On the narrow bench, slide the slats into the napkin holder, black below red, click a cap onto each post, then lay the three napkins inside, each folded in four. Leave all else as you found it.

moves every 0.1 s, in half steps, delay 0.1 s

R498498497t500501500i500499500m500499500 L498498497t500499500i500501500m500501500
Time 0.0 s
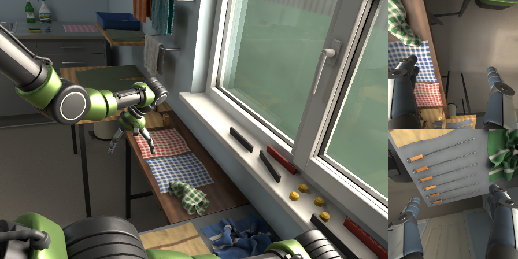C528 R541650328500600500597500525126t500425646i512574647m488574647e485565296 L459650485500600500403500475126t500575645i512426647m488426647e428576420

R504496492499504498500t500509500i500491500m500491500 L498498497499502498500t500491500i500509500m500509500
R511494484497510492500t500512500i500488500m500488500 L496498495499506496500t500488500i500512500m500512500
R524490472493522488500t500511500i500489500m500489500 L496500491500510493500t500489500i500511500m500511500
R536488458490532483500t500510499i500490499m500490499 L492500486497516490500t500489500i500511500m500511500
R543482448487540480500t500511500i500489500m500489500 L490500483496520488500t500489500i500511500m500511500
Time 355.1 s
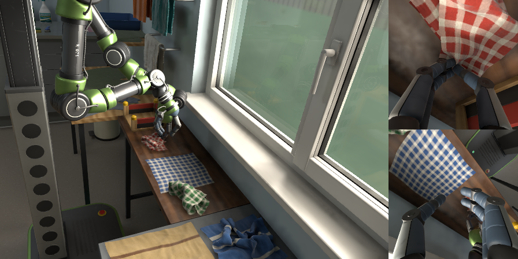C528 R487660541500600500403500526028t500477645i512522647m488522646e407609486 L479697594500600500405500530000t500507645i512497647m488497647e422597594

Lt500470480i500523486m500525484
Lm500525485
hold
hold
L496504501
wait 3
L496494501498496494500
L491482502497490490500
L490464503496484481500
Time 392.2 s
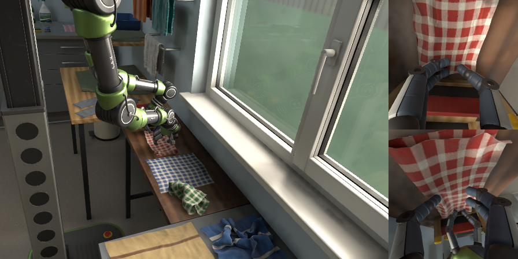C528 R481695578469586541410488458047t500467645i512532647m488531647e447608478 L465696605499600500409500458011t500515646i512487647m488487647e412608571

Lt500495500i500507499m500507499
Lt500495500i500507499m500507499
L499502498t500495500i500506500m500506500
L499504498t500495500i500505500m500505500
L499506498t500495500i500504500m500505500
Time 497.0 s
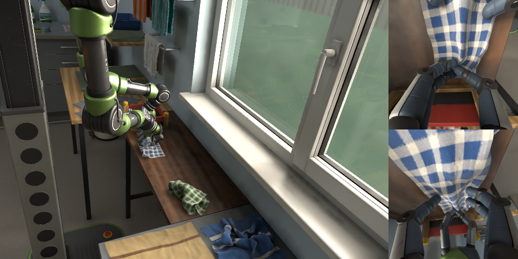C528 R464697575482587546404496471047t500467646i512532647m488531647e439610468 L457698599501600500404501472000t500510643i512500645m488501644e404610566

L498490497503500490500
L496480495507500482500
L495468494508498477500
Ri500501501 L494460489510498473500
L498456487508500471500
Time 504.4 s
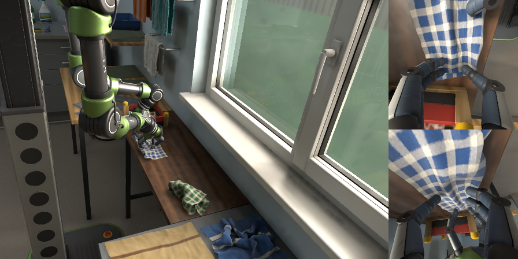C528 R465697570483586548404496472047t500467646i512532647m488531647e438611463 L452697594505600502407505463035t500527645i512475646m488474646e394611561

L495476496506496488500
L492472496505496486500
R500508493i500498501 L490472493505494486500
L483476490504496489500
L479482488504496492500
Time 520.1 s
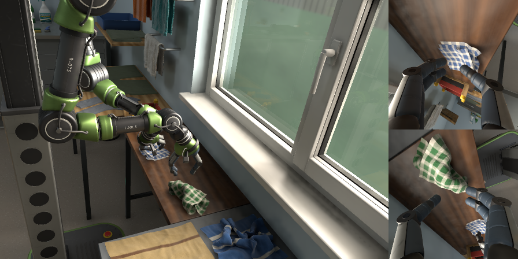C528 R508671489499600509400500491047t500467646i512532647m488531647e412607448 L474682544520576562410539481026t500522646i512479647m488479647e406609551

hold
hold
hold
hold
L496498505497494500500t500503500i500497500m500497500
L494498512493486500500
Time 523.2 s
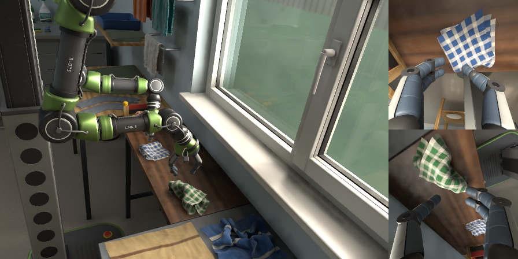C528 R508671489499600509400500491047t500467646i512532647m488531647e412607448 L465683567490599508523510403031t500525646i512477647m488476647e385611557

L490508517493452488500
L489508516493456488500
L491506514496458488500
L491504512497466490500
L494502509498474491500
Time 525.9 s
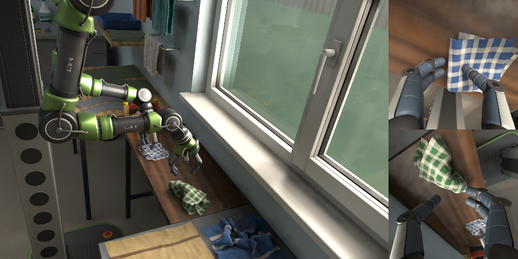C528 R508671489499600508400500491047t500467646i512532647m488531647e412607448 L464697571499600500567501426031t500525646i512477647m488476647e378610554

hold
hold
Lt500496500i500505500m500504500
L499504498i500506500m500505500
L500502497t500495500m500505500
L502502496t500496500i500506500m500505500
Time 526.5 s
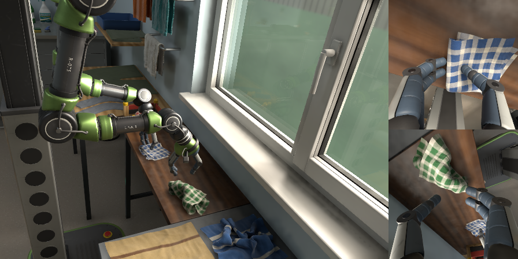C528 R508671489499600509400500491047t500467646i512532647m488531647e412607448 L465698570500600500567500426026t500522645i512480647m488479647e378610554

L502502496t500496500i500506500m500505500
L502504496t500496500i500506500m500505500
L502504496t500496501i500506500m500505500
L502504496t500496501i500506500m500505500
L502504496t500496501i500506500m500505500
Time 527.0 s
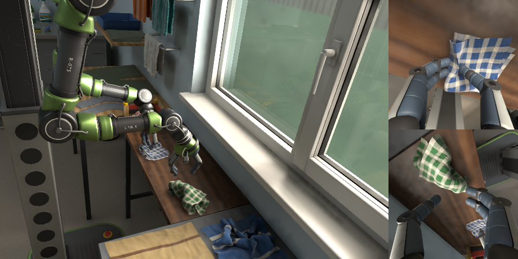C528 R508671489499600509400500491047t500467646i512532647m488531647e412607448 L465698570500600500567500426013t500517645i512488647m488486647e379610554

L502504496t500495500i500507500m500506500
L502504493t500494500i500507499m500506500
L502504493t500499499i500508498m500507499
L502504493i500503499m500508499
L504502495i500502499m500508499
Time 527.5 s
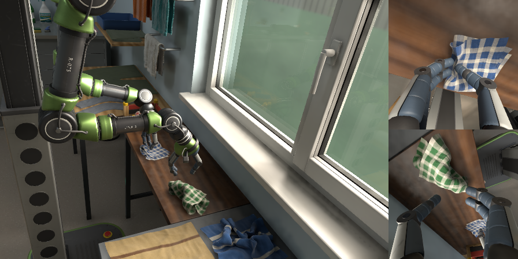C528 R508671489499600508400500491047t500467646i512532647m488531647e412607448 L466697569500600500567500426003t500512646i512493648m488491648e379610555

L504502495m500507499
Lt500494498i500506497m500505497
Lt500482492i500515493m500513493
Lt500473484i500523487m500521487
L499504498t500471482i500524486m500523486
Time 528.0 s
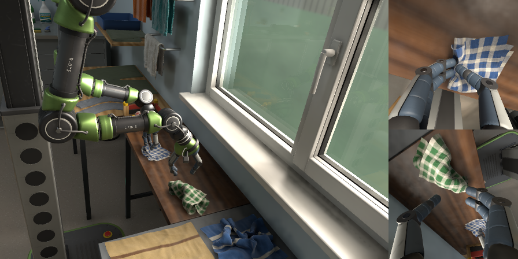C528 R508671489499600508400500491047t500467646i512532647m488531647e412607448 L467698568500600500567501426000t500512645i512497646m488496646e379610555

hold
Lt500474484
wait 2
L498494501496500495500
L498484501491500492500
L498470501486498485500
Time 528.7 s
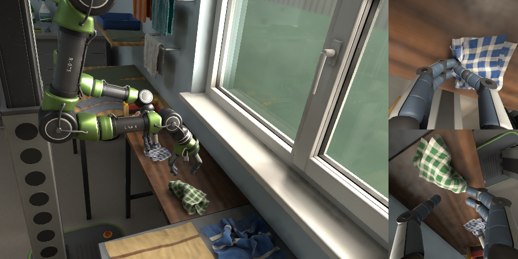C528 R508671489499600508400500491047t500467646i512532647m488531647e412607448 L467697568501600500567499426000t500509643i512498646m488498646e379610555

L498458501482496483500
L497450502480496480500
L497448502477496480500
L497448502478496481500
L497454500481496482500
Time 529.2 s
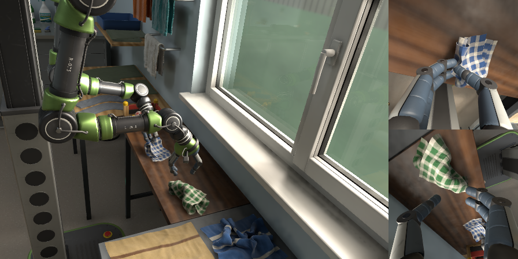C528 R508671489499600509400500491047t500467646i512532647m488531647e412607448 L467689568513598487567482428000t500509643i512498646m488498645e375609552

L497462500484496485500
L497470500488498487500
hold
hold
L500496500
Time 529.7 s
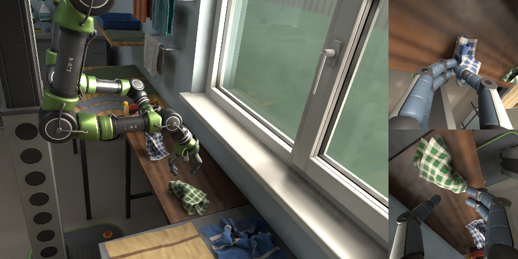C528 R508671489499600508400500491047t500467646i512532647m488531647e412607448 L467682568522595478566469432000t500509643i512498646m488498645e373609548

hold
hold
hold
L504486502497498500500
L509470506495496496500
L518446511491494492500
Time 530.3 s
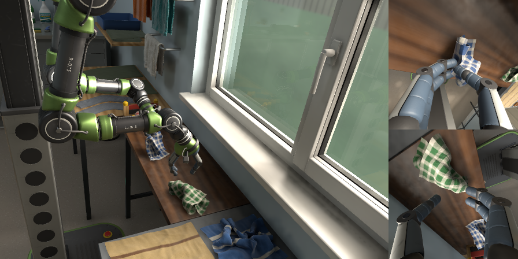C528 R508671489499600508400500491047t500467646i512532647m488531647e412607448 L467681568522595478567468432000t500509643i512498646m488498645e374609548

L526428518489492488500
L529418526489486488500
L530414537489480488500
L528418547491474492500
L525422554491470492500
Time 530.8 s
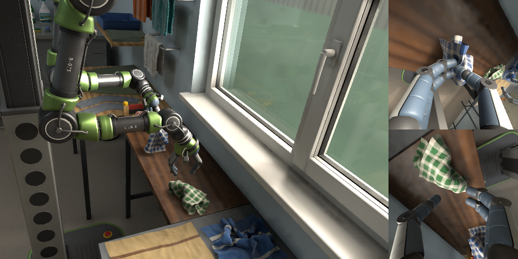C528 R508671489499600508400500491047t500467646i512532647m488531647e412607448 L473667573531591473569459441000t500509643i512498646m488498645e375609547

L524428555494470492500
L520436553495470494500
L516448545498474494500
L514460535499480496500
L508474521
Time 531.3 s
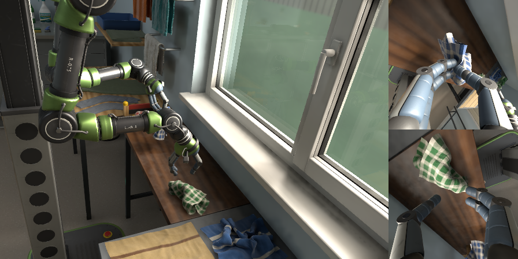C528 R508671489499600508400500491047t500467646i512532647m488531647e412607448 L477654583540589477578454457000t500509643i512498646m488498645e377609547

L503486510499494498500
hold
hold
hold
hold
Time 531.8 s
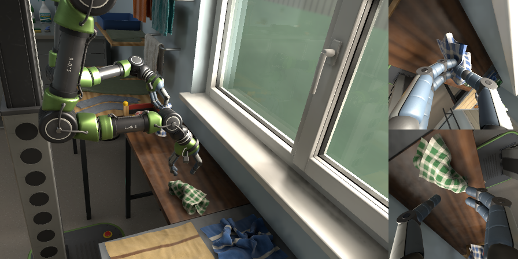C528 R508671489499600508400500491047t500467646i512532647m488531647e412607448 L478652585541588478579453460000t500509643i512498646m488498645e377609547

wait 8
L498498501500498500500
L495490514500492500500
L492482529500482497500
L486470551499470496500
L479462568499460496500
L473460580500454493500
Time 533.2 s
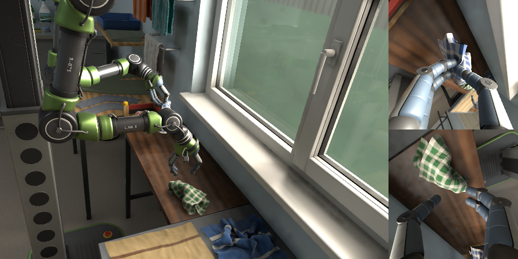C528 R508671489499600508400500491047t500467646i512532647m488531647e412607448 L477649590545588482582452468000t500509643i512498646m488498645e377609545

L469464588500450493500t500475485
L464472592500448493500
L459482596501448494500
L455490596501448494500
L453494598501448494500
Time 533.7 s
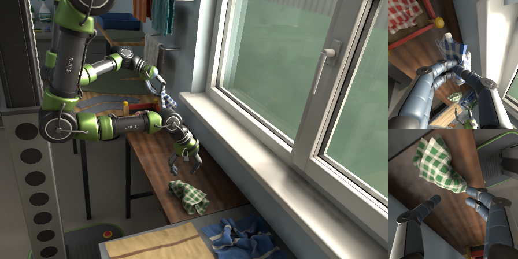C528 R508671489499600509400500491047t500467646i512532647m488531647e412607448 L471643608552586498585448497000t500508643i512498646m488498645e377608540

L452496596502448493500
L451498597502448493500
L447506595502448493500
L443514593502450493500
L443532578502458496500
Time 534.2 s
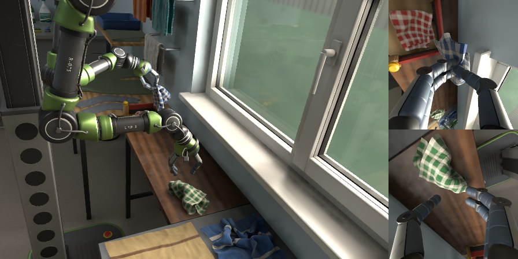C528 R508671489499600508400500491047t500467646i512532647m488531647e412607448 L461643628553583517579444526000t500508643i512498646m488498645e379607537

L449546561503466498500
L462552539
L476550521502488499500
L488534507
hold
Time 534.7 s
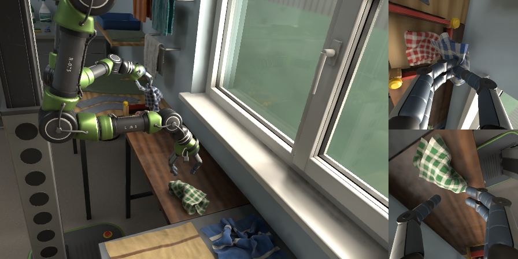C528 R508671489499600508400500491047t500467646i512532647m488531647e412607448 L453652638551582527572442539000t500508642i512498646m488498645e382607536

L497506500
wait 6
L499498498
hold
hold
L508502501
L518508507
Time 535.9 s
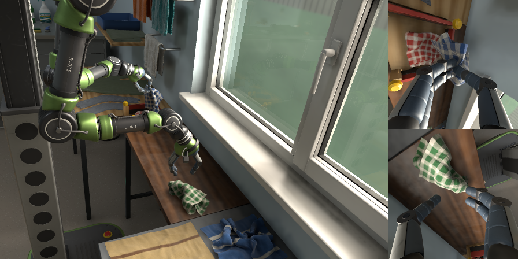C528 R508671489499600508400500491047t500467646i512532647m488531647e412607448 L453653638551582528572442539000t500508642i512498646m488498645e382607535

L531518512
L539528516501500502500
L534542512
L520552507
L503556500
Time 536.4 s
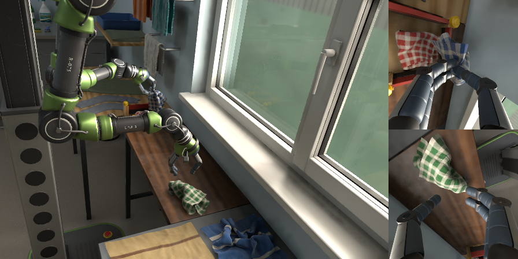C528 R508671489499600508400500491047t500467646i512532647m488531647e412607448 L458657640550582528572443539000t500508642i512498646m488498645e382609540

L487558492
L476556488
L466554485
L462552483
L458552481
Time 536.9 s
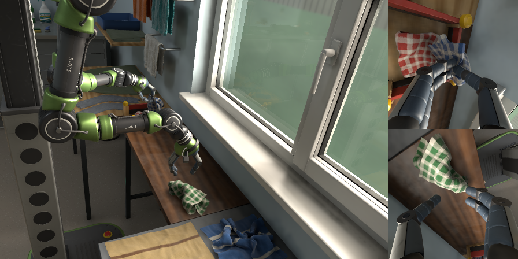C528 R508671489499600508400500491047t500467646i512532647m488531647e412607448 L457668639550582528572443539000t500508642i512498646m488498645e383609541

L457548480498500501500
L454546479
L453542480498500504500
L453542478
L454538479498500504500
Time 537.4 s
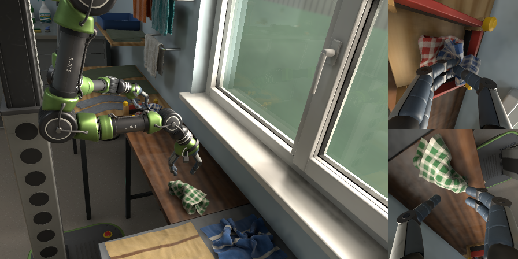C528 R508671489499600508400500491047t500467646i512532647m488531647e412607448 L448678636550582527572443539000t500508642i512498646m488498645e384608538

L457536480
L465528484
L473522488500500503500
hold
L489506496
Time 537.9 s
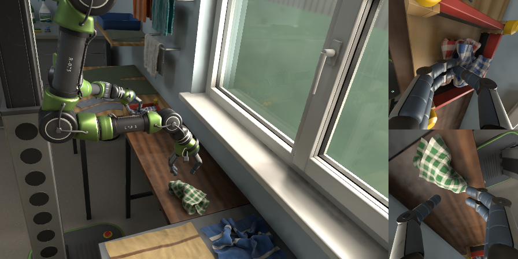C528 R508671489499600508400500491047t500467646i512532647m488531647e412607448 L441685632548583527573445540000t500508642i512498646m488498645e386608535

hold
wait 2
L500498500
hold
L496500498
L492502496498500501500
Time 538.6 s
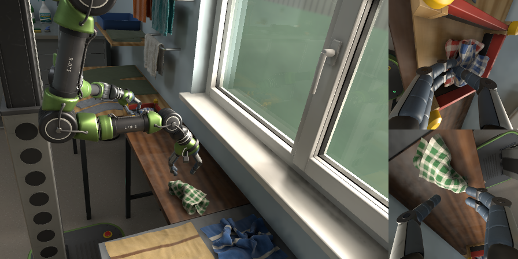C528 R508671489499600508400500491047t500467646i512532647m488531647e412607448 L439686631548584526574446540000t500508642i512498646m488498645e386608535

L484502492497502502500
L478504491
L477504490497504502500
L478504491497504502500
L481504492
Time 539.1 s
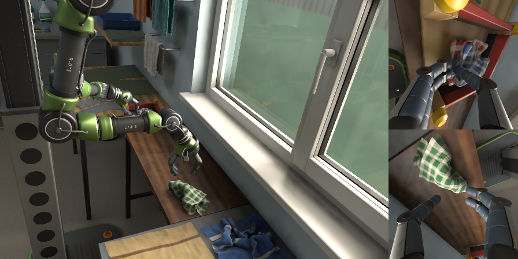C528 R508671489499600508400500491047t500467646i512532647m488531647e412607448 L436686630547585524575447540000t500508642i512498646m488498645e387607534

L485502494500502503500
hold
hold
hold
hold
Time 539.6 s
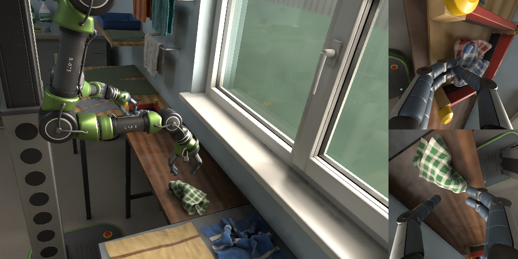C528 R508671489499600508400500491047t500467646i512532647m488531647e412607448 L434687629546586523576448539000t500508642i512498646m488498645e389607534

hold
Lt500479487i500519488m500518489
Lt500491495i500505495m500505495
Lt500506501i500489500m500489500
Lt500512503i500484501m500483501
Lt500515504i500483502m500483502
Lt500509503i500489502m500489502
Lt500503501i500496501m500496501
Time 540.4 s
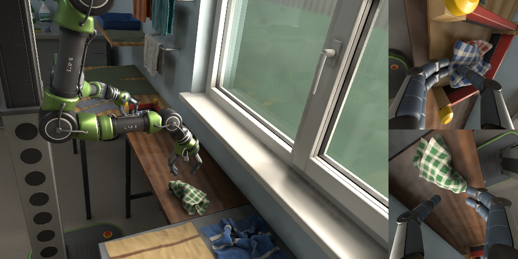C528 R508671489499600508400500491047t500467646i512532647m488531647e412607448 L434687629546586523576448539020t500519645i512482646m488482646e388607534

hold
Li500501500m500501500
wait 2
L495494496496506505500
L490486493494510512500
L487474490490518520500
L485466486489524526500
L496458488490530530500
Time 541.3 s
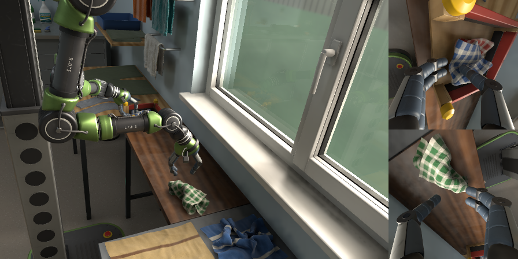C528 R508671489499600508400500491047t500467646i512532647m488531647e412607448 L433685628543588519580453537023t500521646i512481647m488481647e389607533

L507454490490534530500
L520452493493538530500
L526450495493538528500
L535450496495540526500
L541450494495542524500
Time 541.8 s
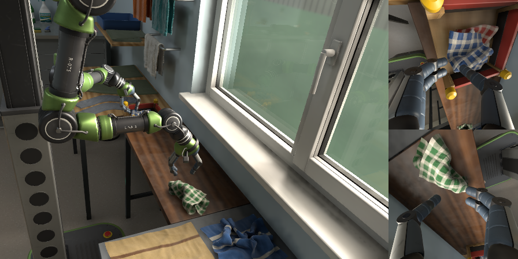C528 R508671489499600508400500491047t500467646i512532647m488531647e412607448 L435677626527596506594472519023t500520646i512481647m488481647e386608537

L551452492497544520500
L559456488499546516500
L560460487501544512500
L559464488502540509500
L550470490500534507500
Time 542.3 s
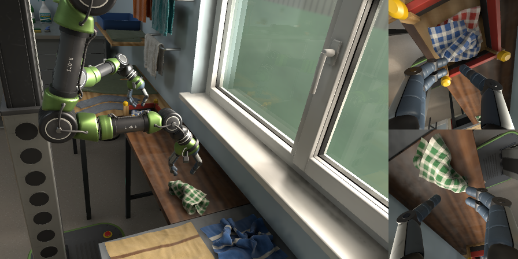C528 R508671489499600508400500491047t500467646i512532647m488531647e412607448 L444668624514599499599486491023t500520646i512481647m488481647e386610547

L538476491501526504500
L524484495500516503500
L511492494
hold
hold
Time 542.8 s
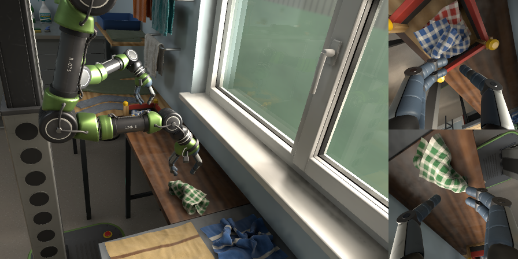C528 R508671489499600508400500491047t500467646i512532647m488531647e412607448 L452664623510599497596490474023t500520646i512481647m488481647e388611553

hold
L498500501506506501500t500499500i500502500m500501500
L498502504511512504500i500501500
L498506504520522507500t500499500
L498506507524530509500
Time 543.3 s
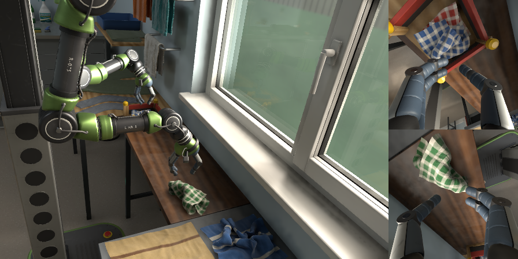C528 R508671489499600508400500491047t500467646i512532647m488531647e412607448 L452664623509600500595492470021t500520646i512482647m488482647e388611554

L496508508528536511500
L497508510528538511500
L497508510530540513500
L497508510528542511500
L497508510528542511500
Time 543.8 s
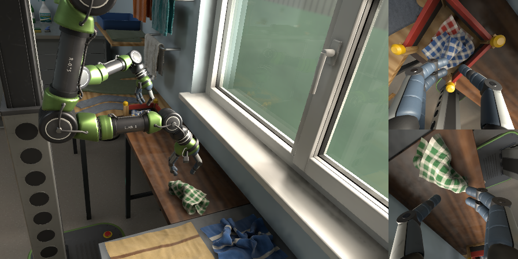C528 R508671489499600508400500491047t500467646i512532647m488531647e412607448 L451666626503598517585507448021t500519646i512482647m488482647e387611553

L494510509526542511500
L494510509526542511500
L494510509524544512500
L496510511522544513500
L496510511521544512500
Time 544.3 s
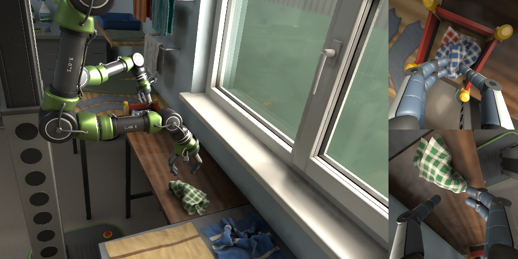C528 R508671489499600508400500491047t500467646i512532647m488531647e412607448 L450668628503594534565524428021t500519646i512482647m488482647e386610553

L496508511520544513500
L496510511518546511500
L494510509517546512500
L496510511517548512500
L494508512515548514500
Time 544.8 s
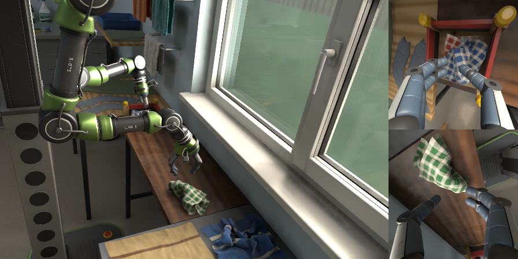C528 R508671489499600508400500491047t500467646i512532647m488531647e412607448 L450670631507589544538538416021t500519646i512482647m488482647e386611553

L494508512512548513500
L494508512512548513500
L494510512510548513500
L495510514510548513500
L495508514508548514500
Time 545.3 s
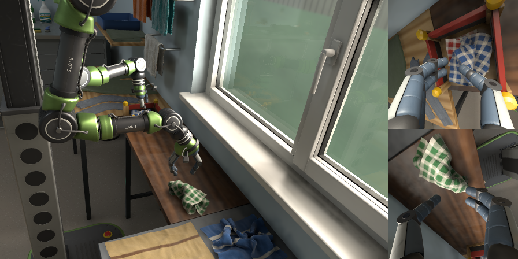C528 R508671489499600508400500491047t500467646i512532647m488531647e412607448 L449672633515586548506548412021t500519646i512482647m488482647e387611554

L495508514507548512500
L494508512505548514500
L495508514502548513500
L495508514502548513500
L494508515501548514500
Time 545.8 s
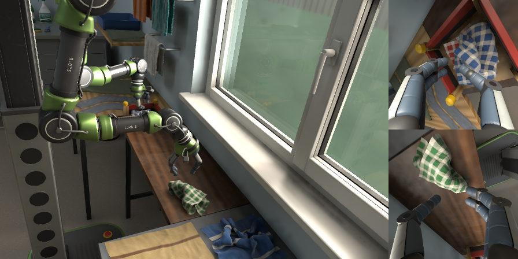C528 R508671489499600508400500491047t500467646i512532647m488531647e412607448 L449674636523586545473550418021t500519646i512482647m488482647e389611556

L494510515499548516500
L494508515498548517500
L496508515496548515500
L495508514496548515500
L496508515494548515500
